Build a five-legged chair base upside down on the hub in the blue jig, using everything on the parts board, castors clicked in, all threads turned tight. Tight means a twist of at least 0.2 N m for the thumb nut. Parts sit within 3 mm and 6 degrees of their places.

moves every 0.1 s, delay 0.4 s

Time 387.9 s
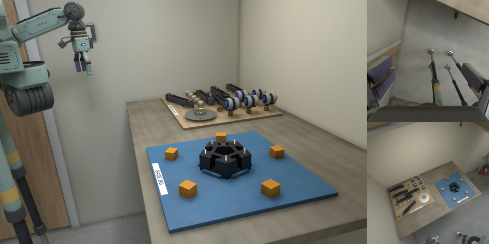C520 R395545537500600500555500417120e313516517

hold
B503501499
B510504495
B520508489
B530512483
B538515479
B546517475
B553519472
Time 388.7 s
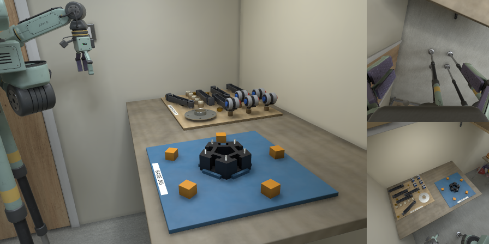C520 R397545538500600500555500416120e314516519

B558521469
B561523467
B562523466
B561523466
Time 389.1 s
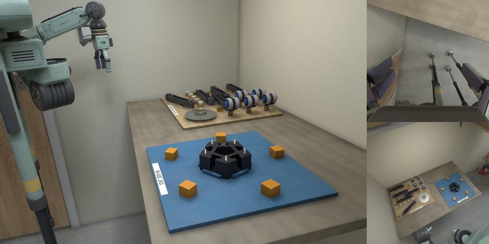C520 R416545549500600500549500413120e330516533

B560522467
B557521469
B551519473
B545517476
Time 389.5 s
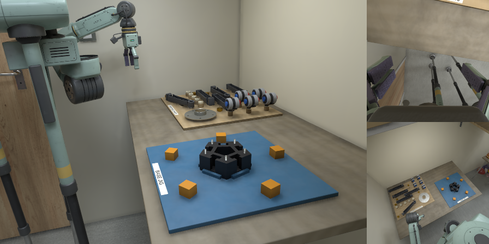C520 R445545563500600500540500408120e357516555

B538514479
B529511484
B520508489
B509504495
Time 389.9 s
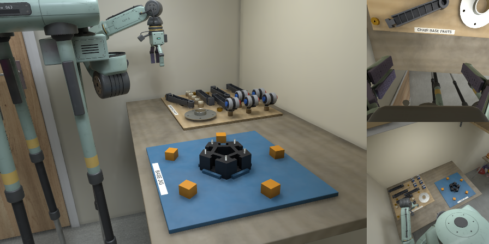C520 R472545572500600500531500405120e385516573

hold
hold
R505501503500497500460 B500500500
R514504507500493501460
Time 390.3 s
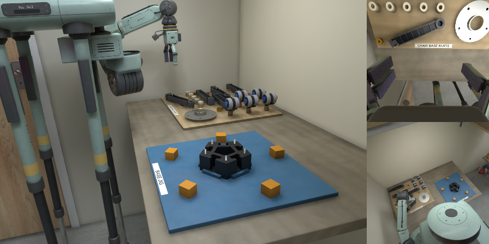C520 R486545576500600500527500404120e401516582

R525508512500488501460
R534511516499483501460
R544514521499478501460e540495514
R551516524499475502460e548501517
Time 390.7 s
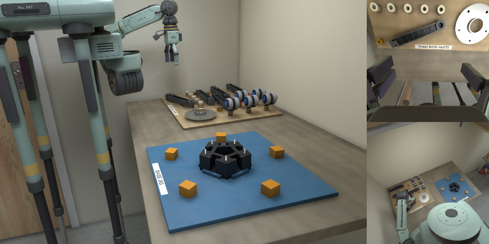C520 R487545576500600500530500405116e402516582

R552518525499474501462
R552519525500473501500
R552520525500474501500
R552521525499474500500e548504504
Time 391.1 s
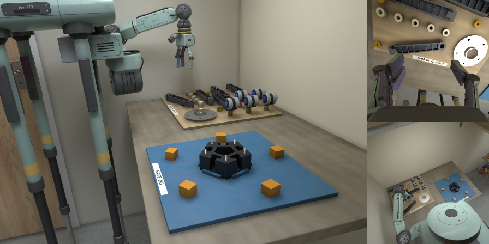C520 R504551584497600498555500417083e415513587

R551522524499474500500e546505501
R550523524499475500500e548512501
R550524524499475499500e548515499
R550526524499474499500e549517496
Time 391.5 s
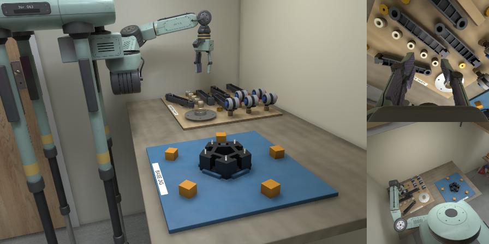C520 R527559596496600494583500445049e438514592

R549526523499475499500e550519493
R549527523499476499500e554522489
R544525521500478499500e550521485
R537522518500481499500e545520482
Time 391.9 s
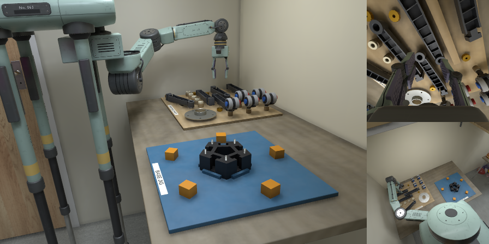C520 R549569606498599490598500480049e460519592

R526515513500487499500
R516509508500492499500
R508504504
R502501501501499500500
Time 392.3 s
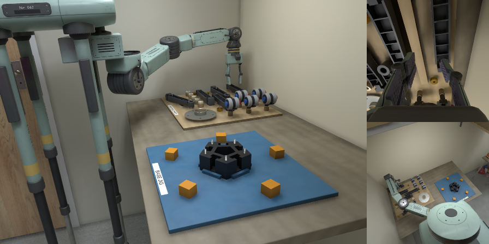C520 R568580616502599487599500515049e483528587

hold
R500500500
hold
hold
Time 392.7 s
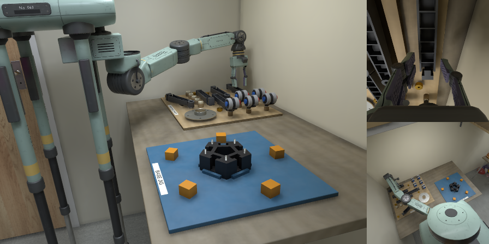C520 R575584619503599487597500525049e495533581

R501500500
hold
hold
R500500501
hold
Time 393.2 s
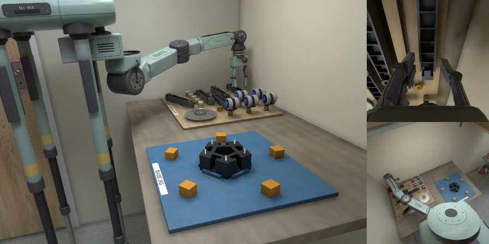C520 R574584619503599488597500526049e495533581

hold
R500503499
R500506498
R499511499500499499500
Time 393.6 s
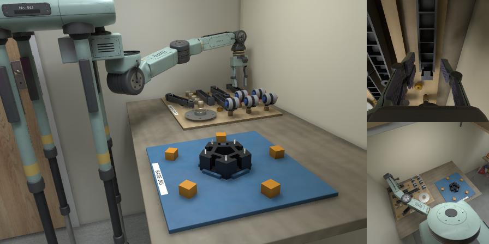C520 R575584619503599488597500526049e495533581

R499516500
R499517500
R500515499
R500511500
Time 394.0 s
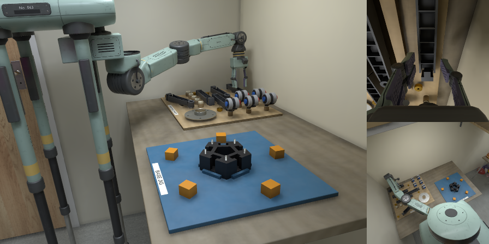C520 R575586619503599488597500526049e495533582

R500506500
R500503500
hold
hold
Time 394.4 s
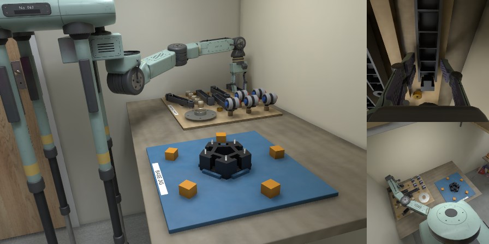C520 R574593619504599488596499526049e492536584

hold
R500500500500500500460
R500500500500500500460
R500500500500500500460
R500500500500500500460
R500499500500500500462
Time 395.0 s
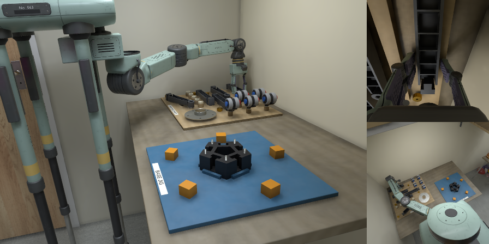C520 R574594619504599488596499526049e492537584

hold
hold
hold
hold
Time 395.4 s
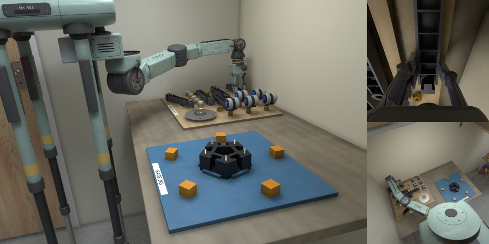C520 R574594619504599488596499526037e492537584

hold
R500498500
R500495500
R500489496500501500500
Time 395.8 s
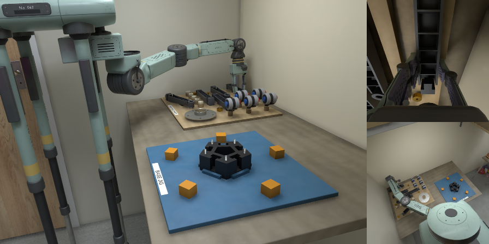C520 R574594619504599487596499526036e492537584

R498483489500504500500e494487502
R496475478501509501500e488480503
R494469466501513501500e484478504
R493466454500517500500e482477504
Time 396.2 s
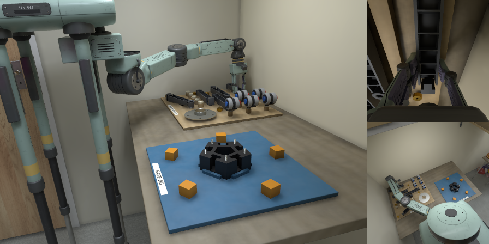C520 R574593619504599487596499526036e492537584

R491465447500520500500e484476502
R491467443500522501500e488477498
R491472441501523501500e492481497
R490478438501524500500e494484497
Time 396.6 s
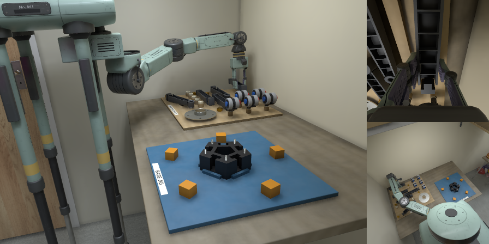C520 R573583609502599488599499514036e487530586

R490485438500523500500e497488496
R490490435500524500500e502491495
R490494432500526500500e507494494
R490496433500526500500e511495492
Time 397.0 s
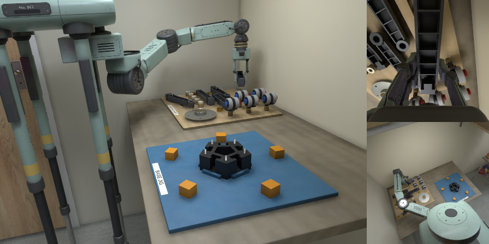C520 R569569584499599490598500481036e481520586

R490497434500525500500e515496490
R490498433500525499500e519497488
R490499432500526499500e522498485
R490500433500525499500e525498481
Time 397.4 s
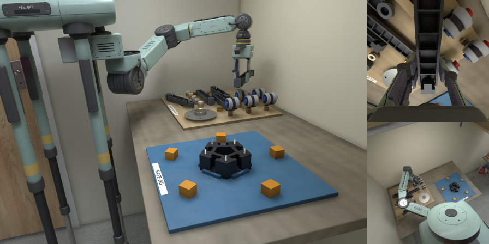C520 R565564556496600492585500447036e481515584

R490501434500525499500e528499478
R490502434500525499500e531501475
R490503435500525499500e537513473
R490504434500525499500e538517470
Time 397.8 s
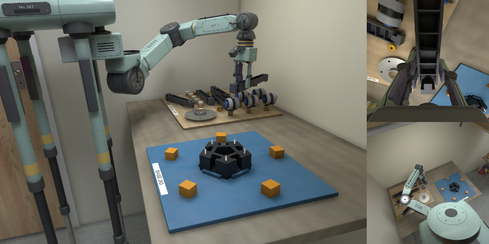C520 R560564526494600496558500418036e489513578

R490504435500524499500e535509463
R490504435499524499500e531504459
R490505435499525498500e528503456
R490505435499525498500e526503452
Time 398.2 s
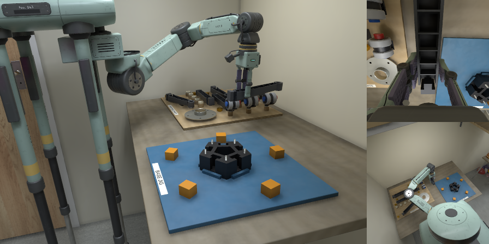C520 R556565497494600499522500402036e503515567

R490505434499525499500e524505448
R490506434499525499500e520506446
R490507433498525498500e516506443
R490507435498524498500e511506445
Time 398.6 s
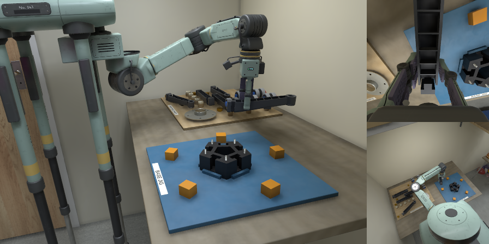C520 R552567468495600501484500401036e518518549

R490508435498524498500e508508441
R491510438499523498500e504511443
R492511446499520499500e500510451
R495510460498515499500e498508465
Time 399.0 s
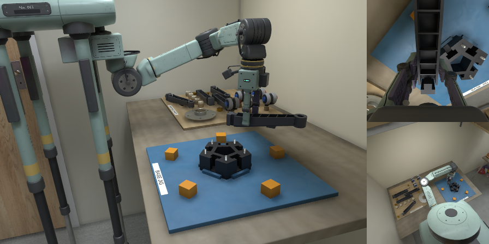C520 R547570438497600502448500415036e527520524

R497508473498510499500e498506477
R499505487499505499500
hold
R501500500
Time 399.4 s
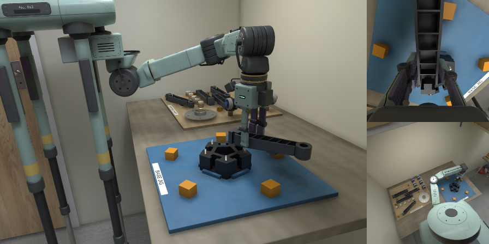C520 R543574411499600502422500438036e530525499

R501499500499500500500
hold
R500500501
R499502501
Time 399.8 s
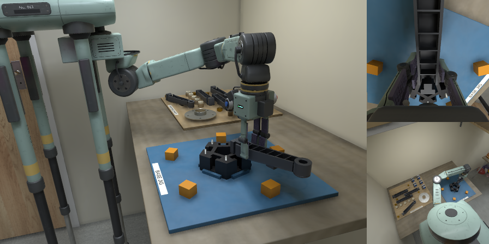C520 R542577404500600501416500446036e529526492

R499503501
R499504501
hold
hold
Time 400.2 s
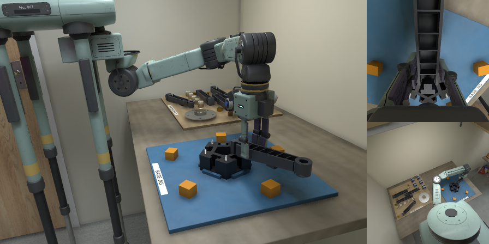C520 R542577404500600500416500446036e529526493

hold
R500501501
R500503500
R500506500
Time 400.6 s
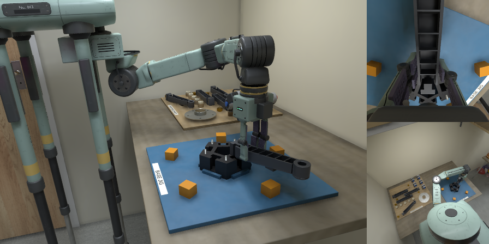C520 R542579404500600500416500446036e529527493

R500508500
R500511500
R501515500
R501516500
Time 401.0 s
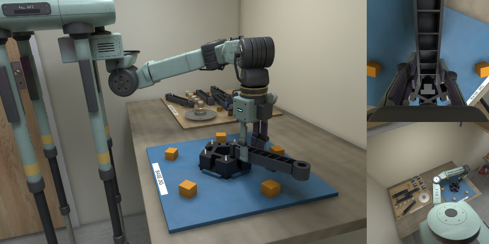C520 R542580404500600500416500446036e529528493

R500514500e501504502
R500510500e501503500
R500506500e501503500
Re500500501
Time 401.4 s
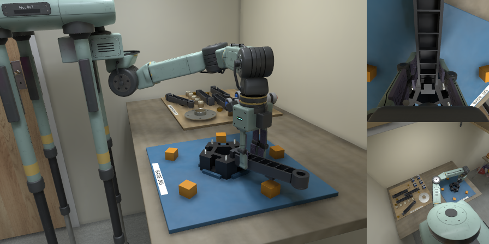C520 R541585404499600500416499446036e530531493

hold
hold
R500500500
R500501500500500501513
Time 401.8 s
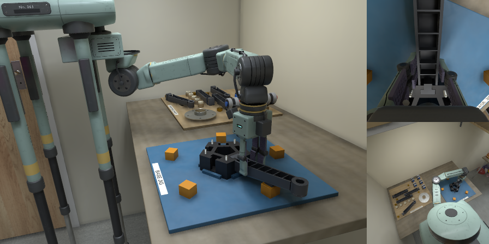C520 R541589404500600500416500446036e531533494

hold
hold
hold
R500499500
R500496500
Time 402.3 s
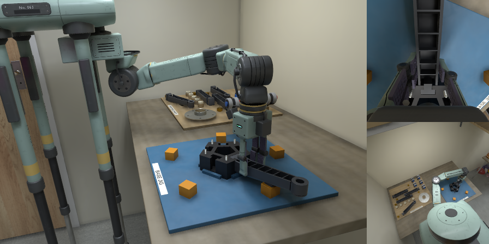C520 R541590404499600499416499446038e531533494

R500491500
R500484500
R500478502
R499474509e498485507
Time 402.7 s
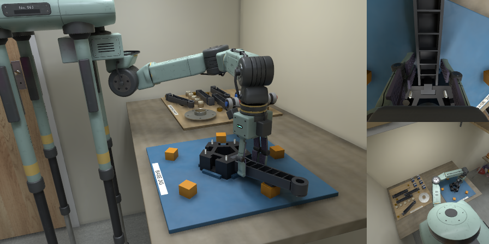C520 R542590404499600499416499446049e531533494

R498475519500501499500e499484518
R497480533500502499500e501489533
R497486547499502500500e501492548
R496491558499502500500e499495558
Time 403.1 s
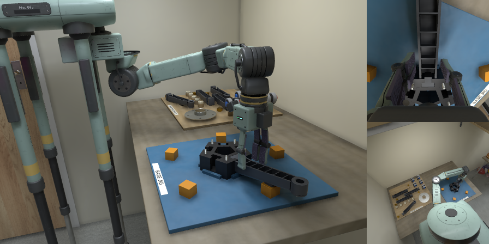C520 R541583404499600499416499446049e530530494

R495493564499503500500e494496564
R494494565499503500500
R494494566500503500500
R495495565500503500500e481506561
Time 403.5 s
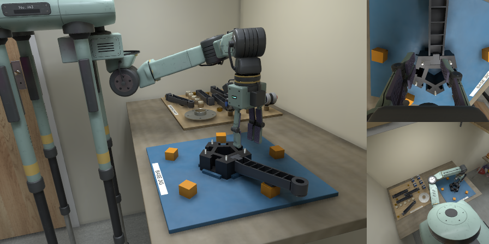C520 R540574418500600498415499448049e530524508

R495496566500503500500e475506561
R494496565500503501500e471509558
R494496565500503501500e467512556
R495497566499503500500e456501555
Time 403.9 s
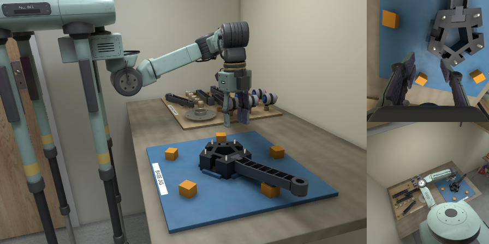C520 R538571446502600496412500452049e525525537

R495497565499503500500e450499552
R495497565500503500500e450507546
R495498566500503500500e444502541
R494499566500503500500e441503537
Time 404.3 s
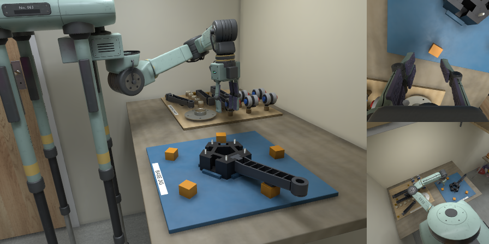C520 R535569475502600495410499456049e512529564

R494499566499503500500e438498530
R495503564499503500500e443503523
R495505565500502500500e446504517
R495508564500502500500e448505513
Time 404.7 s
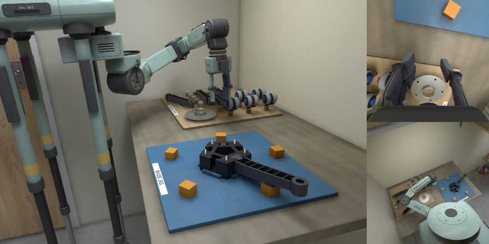C520 R533568504503600493408500460049e489530585

R495510563499503500500e456511509
R495512563499503500500e460510506
R495513563500503499500e462501502
R495514564500503499500e469505501
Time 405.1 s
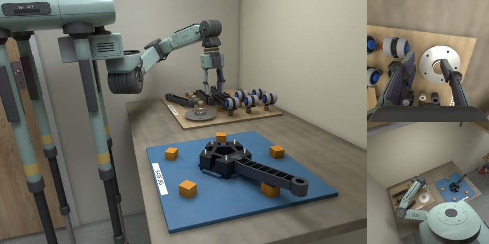C520 R530569533503600491407499464049e462531596

R495514563500502500500e479512501
R496514564500502500500e484514501
R496514561500503499500e488514501
R496513556500503499500e494513501
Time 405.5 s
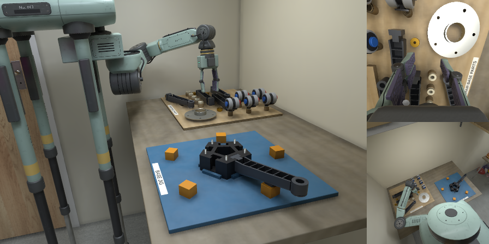C520 R527574561503599489405499468049e443534598

R496512549500502500500e496508500
R498509534500501500500
R500505520
R501501509
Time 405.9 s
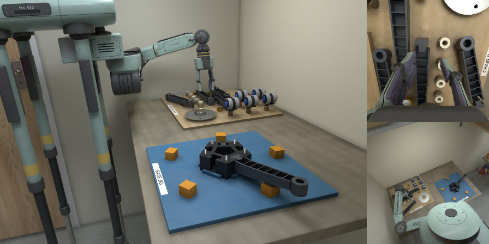C520 R525580588503599487404499472049e435540599

hold
hold
hold
hold
